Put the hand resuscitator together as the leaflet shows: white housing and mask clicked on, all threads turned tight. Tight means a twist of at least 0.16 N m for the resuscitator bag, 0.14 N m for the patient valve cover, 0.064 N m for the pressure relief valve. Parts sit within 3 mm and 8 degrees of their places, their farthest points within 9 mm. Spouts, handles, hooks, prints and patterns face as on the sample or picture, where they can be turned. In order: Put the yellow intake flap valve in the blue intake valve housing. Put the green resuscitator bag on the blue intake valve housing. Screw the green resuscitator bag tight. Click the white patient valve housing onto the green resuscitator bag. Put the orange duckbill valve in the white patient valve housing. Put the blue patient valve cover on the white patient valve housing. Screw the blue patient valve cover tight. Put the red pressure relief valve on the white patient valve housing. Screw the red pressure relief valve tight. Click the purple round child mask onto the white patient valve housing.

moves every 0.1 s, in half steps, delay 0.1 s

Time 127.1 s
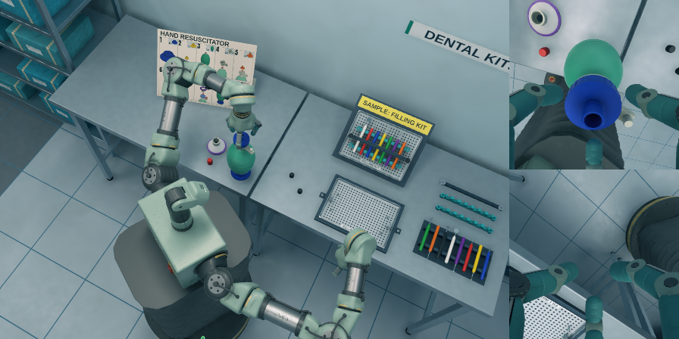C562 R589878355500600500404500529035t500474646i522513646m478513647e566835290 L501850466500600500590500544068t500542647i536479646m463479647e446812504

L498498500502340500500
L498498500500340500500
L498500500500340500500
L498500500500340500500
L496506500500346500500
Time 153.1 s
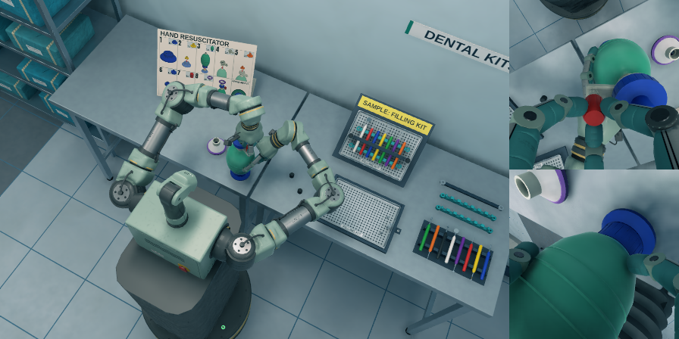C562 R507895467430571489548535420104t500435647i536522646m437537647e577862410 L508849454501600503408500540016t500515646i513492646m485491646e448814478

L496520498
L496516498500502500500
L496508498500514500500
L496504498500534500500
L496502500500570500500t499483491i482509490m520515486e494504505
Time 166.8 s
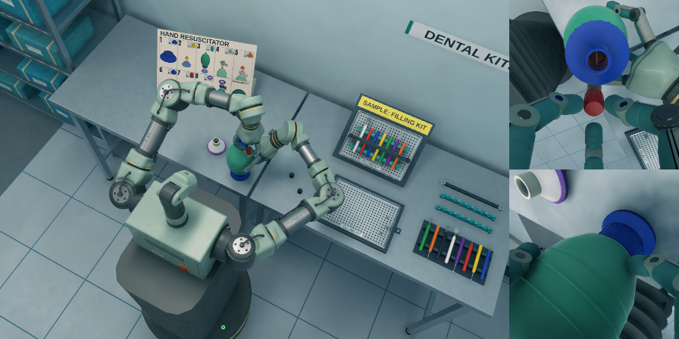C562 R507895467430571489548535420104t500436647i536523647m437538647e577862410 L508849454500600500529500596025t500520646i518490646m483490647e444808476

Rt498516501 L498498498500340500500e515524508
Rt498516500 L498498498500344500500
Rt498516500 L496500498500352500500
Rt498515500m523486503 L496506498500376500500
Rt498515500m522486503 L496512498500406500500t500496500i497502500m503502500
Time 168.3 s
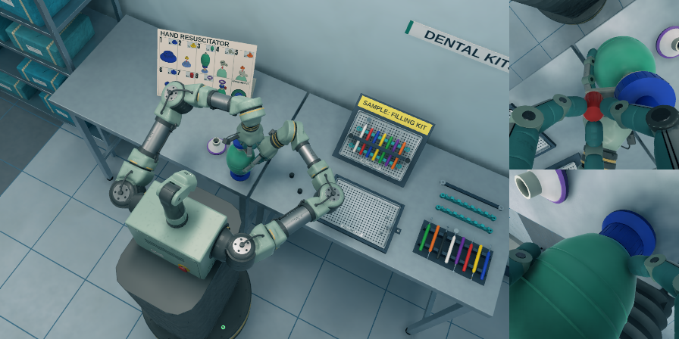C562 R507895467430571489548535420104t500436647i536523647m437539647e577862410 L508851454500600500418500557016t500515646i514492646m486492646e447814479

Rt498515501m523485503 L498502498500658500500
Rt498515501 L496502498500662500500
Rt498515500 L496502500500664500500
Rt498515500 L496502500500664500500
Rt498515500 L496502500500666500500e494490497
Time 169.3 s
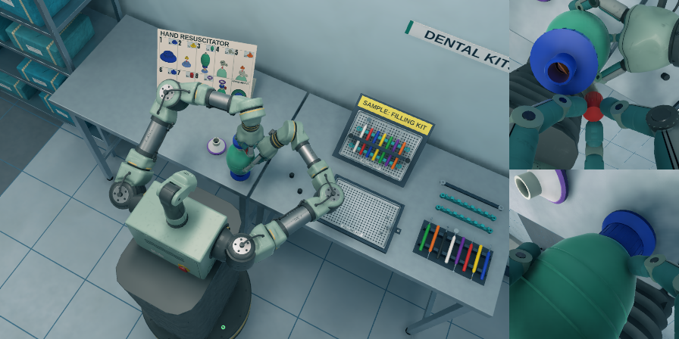C562 R506895467430571489548535420104t500436647i536523647m437538647e577862410 L508852454500600500588500548016t500515646i514492646m486492646e444808476

Rt498515500 L498502500498666500500
Rt498515500 L496502500498666498500
Rt498515501 L496502500500666498500
Rt498515501 L496502500500664498500e498500502
Rt498515501 L496502500500664500500
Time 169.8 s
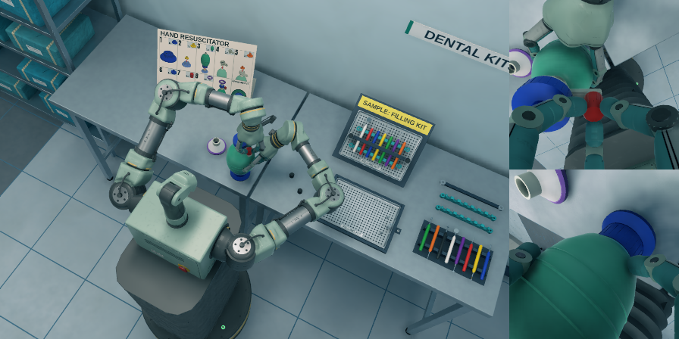C562 R507895467430571489548535420104t500436647i536523647m437538647e577862410 L508852454500600499584500446016t500515646i514492646m486492646e443805475

Rt498515500 L498502500500664500500
Rt498515500m524485503 L498502500500662500500
Rt498515500 L498502500500652500500t500496499i495505498m507503497
Rt498515501m523486503 L496502500500626500500
Rt498515501 L496502500500594500500
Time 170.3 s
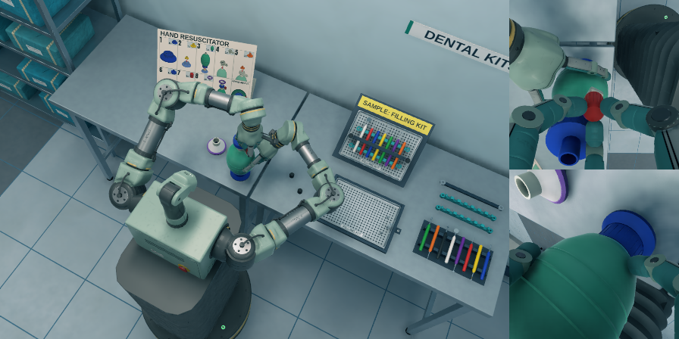C562 R507895467430571489548535420104t500436647i536523647m437538647e577862410 L508852454499600500496500400016t500516646i514492646m486492646e442803474

Rt498515501m524485503 L496502500500560500500
Rt498515500
Rt498515500m523485503
Rt498515500
Rt498515500
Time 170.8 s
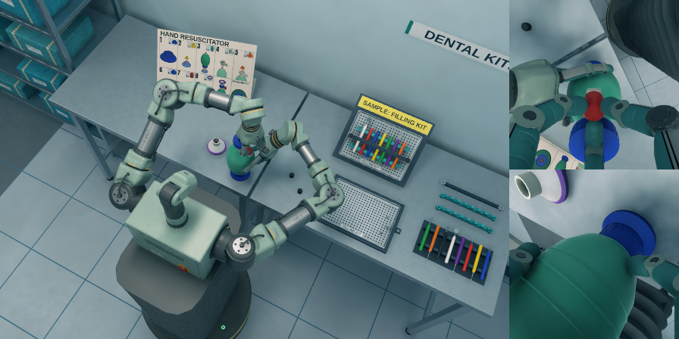C562 R507895467430571489548535420104t500436647i536523647m437539647e577862410 L508852454499600500455500410016t500516646i515492646m486492646e442803473

Rt498515501
Rt498515501 Li496503498m505502498
Rt498515501 Lt500499499i498501499m502501499
Rt498515500 Lt500501500i501500500m499500500
Rt498515500 Lt500502500i502499500m498499500
Rt498515500 Lt500503500i503499500m498498500
Rt498515501 L498502498i502499500
Rt498515501m524485503 Lm498498500
Rt498515501 L498498498
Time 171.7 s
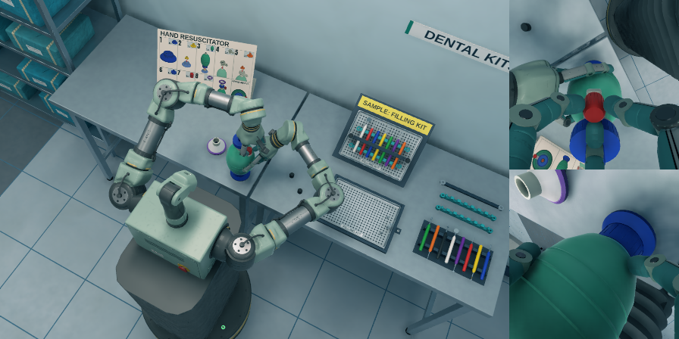C562 R506895467430571489548535420104t500436647i536523647m437538647e577862410 L508852454499600501455500411022t500519646i517491646m484492646e442803473

Rt498515501 L498492500498498498500
Rt498515500 L496486500498488498500m498498501
Rt498515500 L496480500500472498500
Rt498515500i481493496m524486503 L496480498500438500500
Rt498515500m522486503 L496484498500406500500
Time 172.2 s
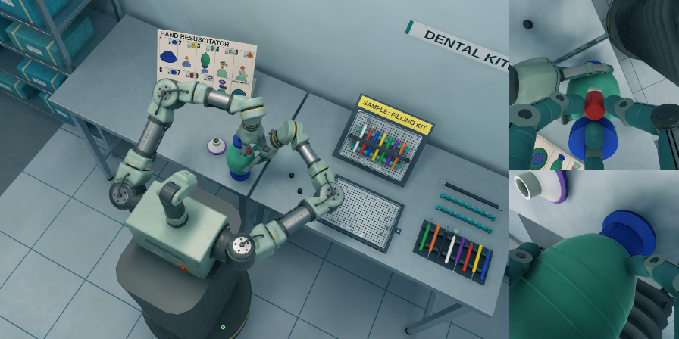C562 R506895467430571489548535420104t500436647i536523647m437538647e577862410 L508850454499600500462500408024t500520646i518491646m483490646e442802473

Rt498515500 L498492498500376500500i500499500e504508504
Rt498515500m523485503 L496496498500358500500t500501500e505512507
Rt498515500 L496498500500346500500
Rt498515500m523486503 L496496498500342500500
Rt498514500m522486503 L496496498500340500500
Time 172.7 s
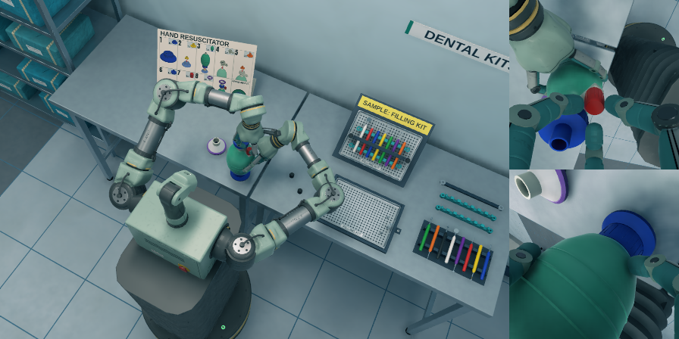C562 R507895467430571489548535420104t500437647i536524647m437539647e577862410 L508849454500600499543500410025t500520646i517490646m482490646e442802473

Rt498514500 L496498498502340500500
Rt498514500m523485503 L496498498500340500500e507516509
Rt498514501 L498498498500342500500
Rt498514501 L498498498500342500500
Rt498515501 L498498498500342500500
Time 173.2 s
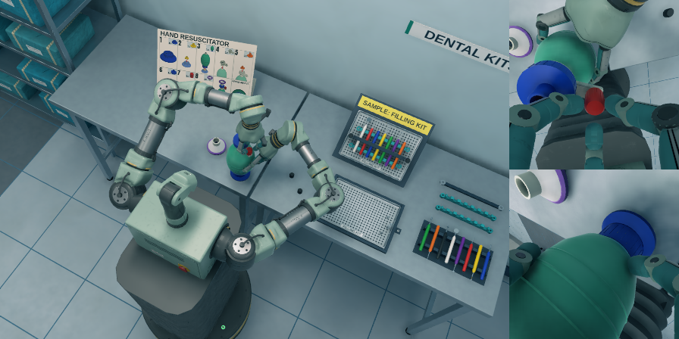C562 R507895467430571489548535420104t500436647i536524647m437539647e577862410 L508849454500600499600500492025t500520646i517490646m482490646e442804474

Rt498515500 L496498498500340502500
Rt498515500m523486503 L496498498500340500500
Rt498515500 L496498498500340500500e509518509
Rt498514500 L496498498500340500500
Rt498514500 L496498498500340500500
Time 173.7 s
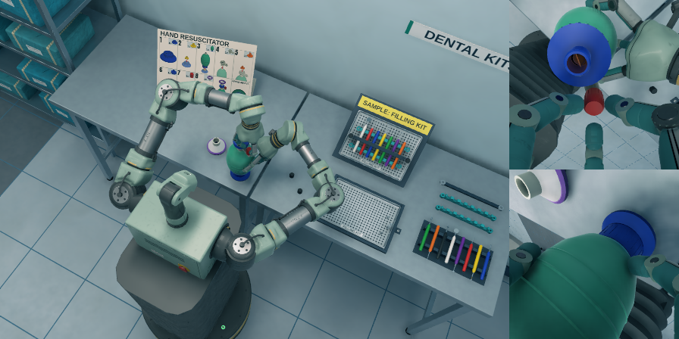C562 R507895467430571489548535420104t500437647i536524647m437539647e577862410 L508849454501600500557500582025t500520646i517490646m482490646e443806475

Rt498514500 L498498498500340502500
Rt498514501 L498498498500340502500
Rt498514501 L498498498500342500500e513522507
Rt498514501 L496498498500344500500
Rt498515500m524485503 L496500498500352500500
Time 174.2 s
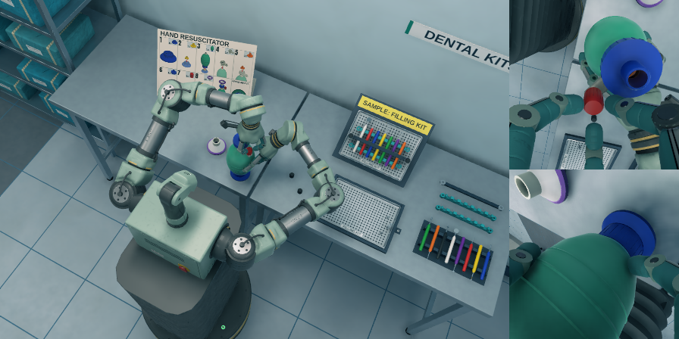C562 R507895467430571489548535420104t500436647i536524647m437539647e577862410 L508849454500600500458500591025t500520646i517490646m482490646e445809477

Rt498515500 L496506498500376500500
Rt498515500i481493495m523486503 L498510498500406500500t500497500i497502500m503502500
Rt498514500m522486503 L498514498500442500500t500496500i496502500m504502500
Rt498514500m523486503 L498512498t500496500m504502500
Rt498514500 L496508498t500496500i496502500m504502500
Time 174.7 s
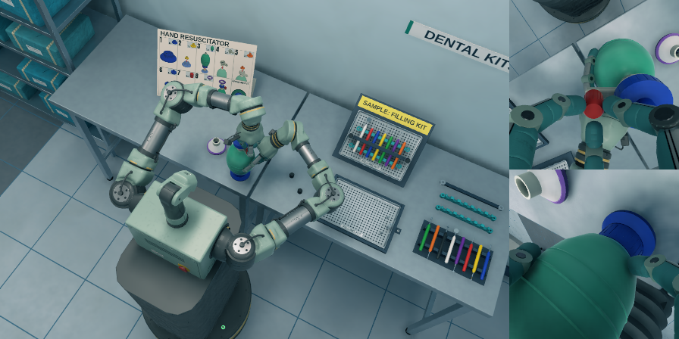C562 R507895467430571489548535420104t500437647i535524647m437539647e577862410 L508851454500600500409500542019t500518646i515492646m485491646e446813478

Rt498514501m524485503 Lt500496500i500499500m504502500
Rt498514501 L496502498500506500500t500496498i494503497m506503497
Rt498514501m523486503 L498502500500522500500i493504496m507504496
Rt498514500 L498502500500554500500m506504496
Rt498515500m524485503 L498502500500588500500
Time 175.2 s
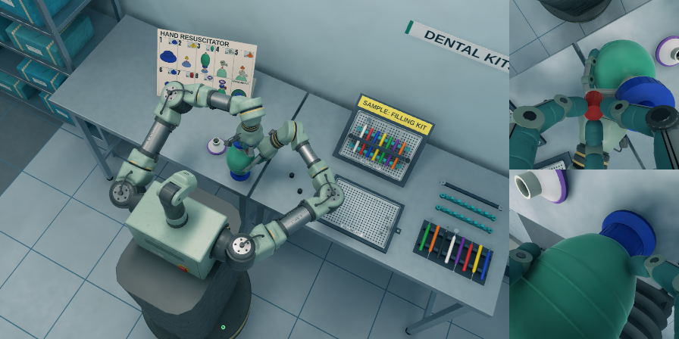C562 R507895467430571489548535420104t500436647i535524647m437539647e577862410 L508852454500600500410500544015t500516646i514492646m487493646e447814479

Rt498514500 L496502498500620500500m506502497e496492498
Rt498514500 L496502498500642500500i494503498
Rt498514500m523486503 L496500498500656500500
Rt498514500 L496500500500662500500
Rt498514501 L496500500500664498500
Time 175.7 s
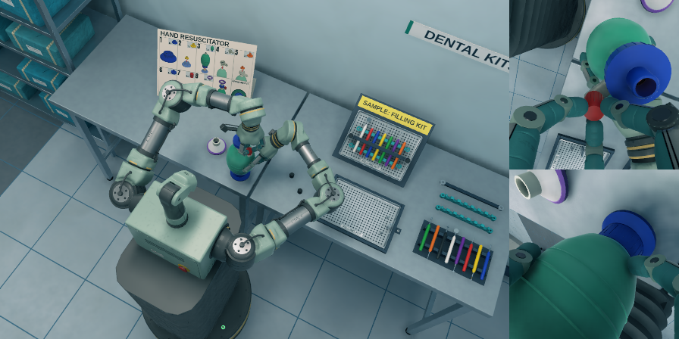C562 R507895467430571489548535420104t500437647i535524647m437539647e577862410 L508852453500600500469500595015t500516646i513492646m486493646e445812478

Rt498514501 L496502500500664498500
Rt498514501m524485503 L496502500500664498500
Rt498514500 L496502500500666500500e496492496
Rt498514500 L498500500500666500500
Rt498514500 L498502498500666500500
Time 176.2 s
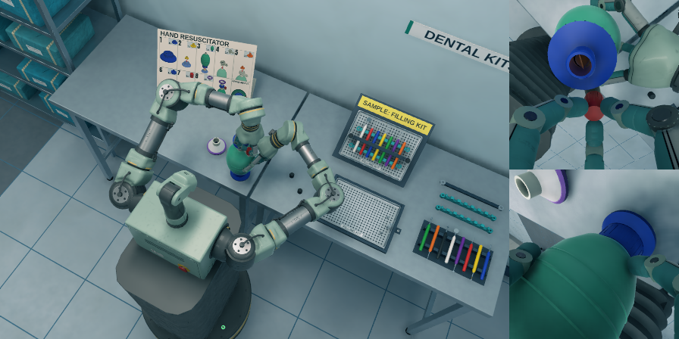C562 R507895467430571489548535420104t500436647i535524647m437539647e577862410 L508852454500600500568500573015t500516646i513492646m486492646e444808476

Rt498514500 L498500498500664498500
Rt498514500m523486503 L496500498500664498500
Rt498514500 L496500500500664498500
Rt498514501 L496502500500664500500
Rt498514501 L496502500500664500500i495504497
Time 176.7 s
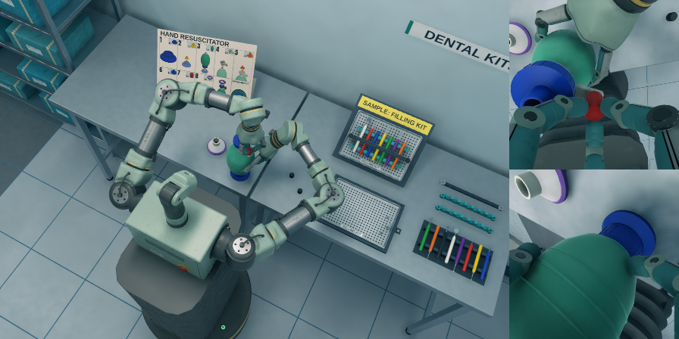C562 R507895467430571489548535420104t500437647i535524647m437539647e577862410 L508852454500600500597500476015t500516646i513492646m486493646e443805475

Rt498514501m524485503 L496500500500666500500
Rt498514500 L498500498500666500500e502500500
Rt498514500 L496500500500664500500
Rt498514500 L498500498498660500500
Rt498514500m523486503 L496500500498652500500
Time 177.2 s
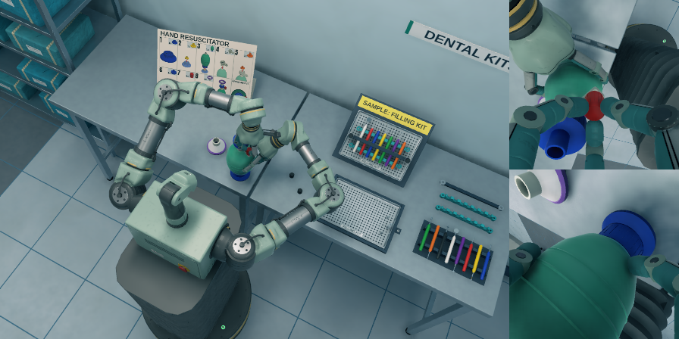C562 R507895467430571489548535420104t500437647i535524647m437539647e577862410 L508852454500600500526500403015t500516646i513493645m486493646e442804474

Rt498514501 L496500498500626500500
Rt498514501 L496500498500594500500t500496498i496504498m507501497
Rt498514501 L496502498500558500500
Rt498514500 Li498506498m507499498
Rt498514500
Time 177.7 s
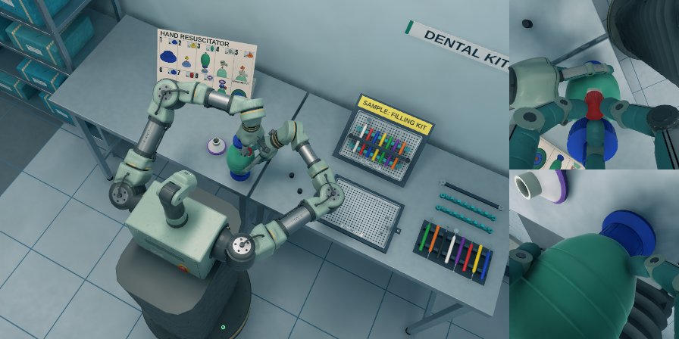C562 R507895467430571490548535420104t500436647i535524647m437539647e577862410 L508852453499600500458500409014t500515645i512491645m487494645e442803473

Rt498514500 Li498508498
Rt498514500
Rt498514500
Rt498514501 Lt500497499i498505499m505499499
Rt498514501 Lt500499500i499502500m501500500
Rt498514501 Lt500501500i500499500m499500500
Rt498514500 Lt500502500i502499500m498499500
R498498498500500500500t498514500 Lt500502500
Rt498514500
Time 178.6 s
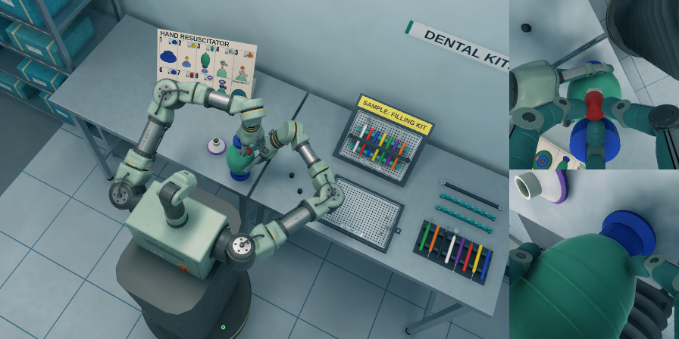C562 R507895467430571490548535420104t500437647i535524647m437539647e577862409 L508852454499600500455500411017t500517646i513490645m486494645e442803473

Rt498514500 L496500500
Rt498514500m524486503 L498498500i501500500
Rt498514501 L498496500m499498501
Rt498514501 L498490500500494498500
Rt498514501 L496484498500486498500m498498501
Rt498515501m525485503 L496482498500460498500
Rt498515500 L496484498500432500500
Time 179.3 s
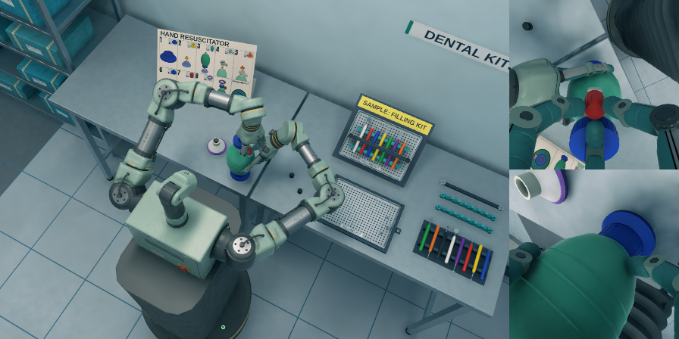C562 R507895467430571489548535420104t500436647i535524647m436539647e577862409 L508851454500600500458500409019t500518646i515490646m485492646e442802473

Rt498515500m524486503 L496490498500404500500t500501500i502500500m499499500
Rt498514500 L498494498500384500500t500502501i502500501
Rt498514500m523486503 L498500498500372500500i503500501m499498501
Rt498514500m524486503 L498502498500368500500e505516509
Rt498514501 L496510498500376500500t500501500
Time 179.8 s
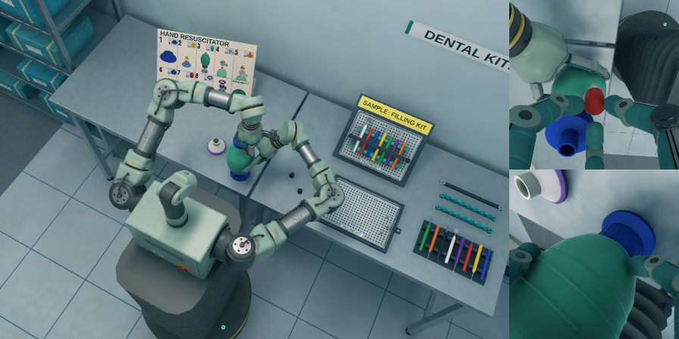C562 R507895467430571490548535420104t500436647i535524647m436539647e577862409 L508850454500600500523500403023t500520647i517490646m483491646e442802473

Rt498514501 L496514498500392500500
Rt498514501 L496518498500422500500
Rt498515501 L496516500500450500500t500496500i497502500m504502500
Rt498515501 L496512498500474500500t500495500i496502500m505503500
Rt498514500 Lt500495500i496502500
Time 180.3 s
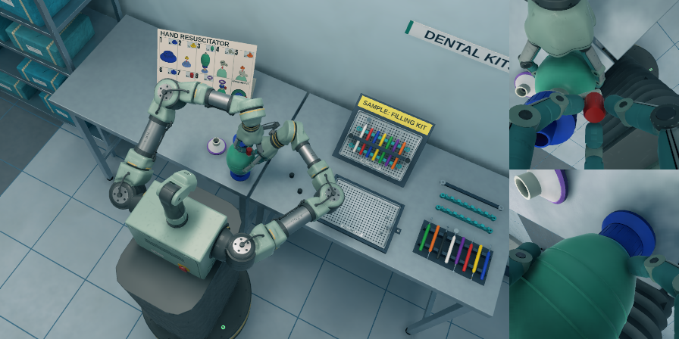C562 R507895467430571490548535420104t500436647i535524647m436538647e577862409 L508853454500600499573500432021t500519647i516491647m484491647e442805475

Rt498514500 Lt500501500i496503500m500500499
Rt498514500 L498502498t500492496i490505495m510506494
Rt498514501 Lt500484492i481511488m520512487
Rt498514501 Lt500481490i478512485m524514485
Rt498514501 Lt500485493i483510489m519511489
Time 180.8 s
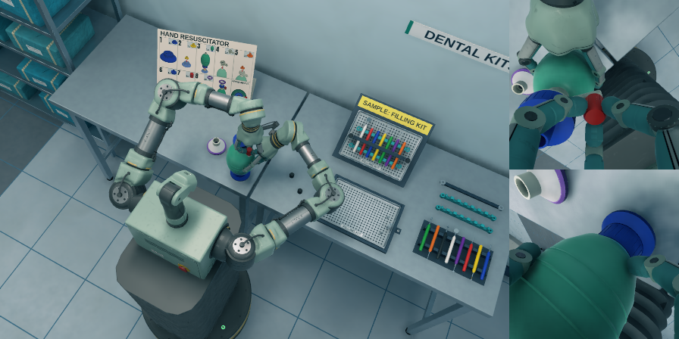C562 R507895467430571490548535420104t500436647i535524647m437539647e577862409 L508853454500600499575500434016t500516646i513492646m486492646e443805475

Rt498514500 Lt500483491i481512487m521512487
Rt498514500 Lt500484492i482511488m520512488
Rt498514500 Lt500482491i479512486m522513486
Rt498514501 L496498500500508500500t500485493i483510489m518511489
Rt498514501 L496498500500518500500t500483491i481512487m521512487
Rt498514501 L496498500500536500500t500481490i478513485m523514485
Rt498515501m525486503 L498500498500550500500t500483491i480513487m522512487
Rt498515500m524486503 L498500498500560500500t500481490i479514485m524513485
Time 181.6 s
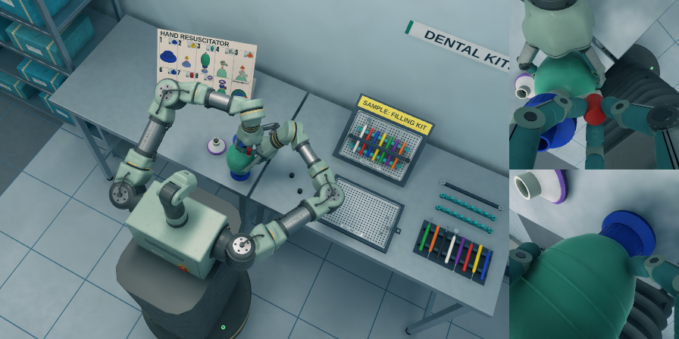C562 R507895467430571490548535420104t500436647i535524647m436538647e577862409 L508853454500600499568500427016t500516646i513491646m485493646e442805475

Rt498514500 L498498498500566500500t500480489i478516483m527513482
Rt498514500m523487503 L498498498500568498500
Rt498514500 L498498498500566498500m528512482
Rt498514501m524487503 L496498498500558498500m528511482
R496496498t498514501 L496498498502546500500i481518484m530510482
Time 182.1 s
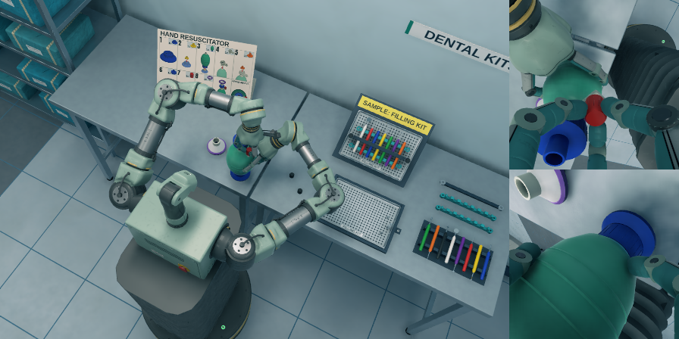C562 R507895467430571490548535419104t500436647i535524646m436538647e577862409 L508853454499600499532499405016t500516646i510490645m483495646e442805475

Rt498514501m523487503 L496498498502530500500
Rt498514501m524487503 Li484520485m532508482
Rt498514500m523488503 L496498498500508500500
Rt498514500m524488503 Lt499480489i485521486m533506482
Rt498514500
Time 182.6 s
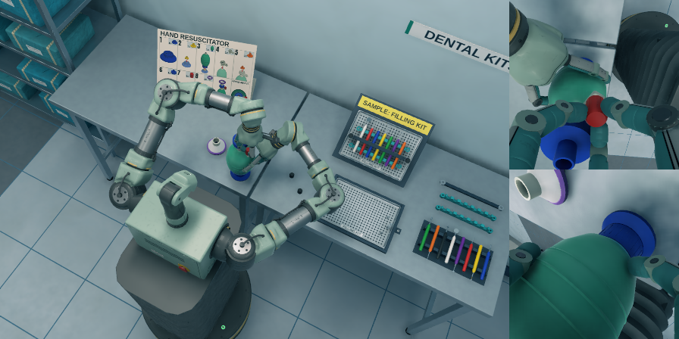C562 R507895467430571490547535419104t500436647i535524646m436538647e577862409 L508853454499600500516500401016t500516646i509490645m482496647e442804474

Rt498514500 Lt499480489i486522485m533505481
Rt499511501i486494497m518491503 Lt499484492i486515489m526508486
Rt499504501i495498500m506497502 L498498498500498498500t500495498i496506497m509502497
Rt500499500i501500500m499500500 L496498498500492498500t500501500i501500500m499500500
Rt500498500i502501500m498501500 L496498498500482498500t500502500i502499500m498499500
Rt500497499i502502499m497501500 L496498498502472500500t500503500i502499500m497498500
